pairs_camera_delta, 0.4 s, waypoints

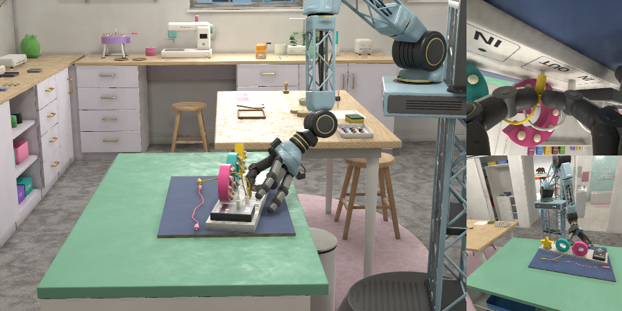R 55 95 1971, -73 68 -11, 41 31 -86, 3, tips 0 -20 160, 30 95 176, 0 6 162, -30 94 177. Camera 1445, -1 -97 -25

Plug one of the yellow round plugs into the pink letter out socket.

position x=+1 y=+4 z=+1 rotation rx=+0.1 ry=+0.0 rz=-0.1 grip=-3 thumb thumb_x=+0 thumb_y=+25 thumb_z=-18 middle middle_x=+0 middle_y=-35 middle_z=-30 ring ring_x=+0 ring_y=+1 ring_z=+0
